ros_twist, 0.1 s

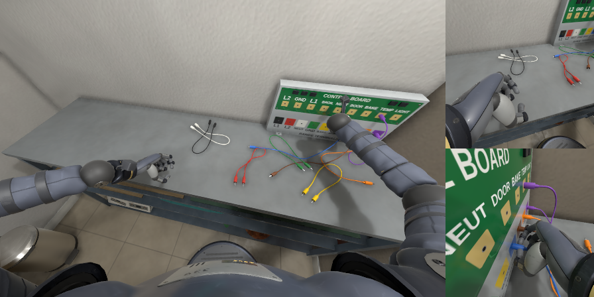R 618 -576 77, 58 -17 -79, -28 -96 0, 2, tips 16 34 106, 20 57 109, 6 45 62, -10 43 56, -22 42 51. L 410 182 91, -10 -56 -82, -98 18 0, 13, tips 17 -27 107, 17 -67 107, 7 -44 74, -10 -40 66, -22 -39 60. Base. Head -2 52. Camera 123 -2 596, 62 -2 -78, -3 -100 0

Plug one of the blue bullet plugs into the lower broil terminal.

right_twist: {linear: {x: 0.000, y: 0.000, z: 0.000}, angular: {x: 0.00, y: 0.00, z: 0.00}}
right_gripper: {position: 0.000}
right_thumb: {thumb_x: -0.012, thumb_y: -0.046, thumb_z: 0.021}
right_index: {index_x: -0.005, index_y: 0.051, index_z: 0.031}
right_middle: {middle_x: 0.000, middle_y: 0.000, middle_z: 0.000}
right_ring: {ring_x: 0.000, ring_y: 0.000, ring_z: 0.000}
right_little: {little_x: 0.000, little_y: 0.000, little_z: 0.000}
left_twist: {linear: {x: 0.000, y: 0.000, z: 0.000}, angular: {x: 0.00, y: 0.00, z: 0.00}}
left_gripper: {position: 0.013}
left_thumb: {thumb_x: 0.000, thumb_y: 0.000, thumb_z: 0.000}
left_index: {index_x: 0.000, index_y: 0.000, index_z: 0.000}
left_middle: {middle_x: 0.000, middle_y: 0.000, middle_z: 0.000}
left_ring: {ring_x: 0.000, ring_y: 0.000, ring_z: 0.000}
left_little: {little_x: 0.000, little_y: 0.000, little_z: 0.000}
cmd_vel: {linear: {x: 0.000, y: 0.000}, angular: {z: 0.00}}
head: {pan: 0.00, tilt: 0.00}
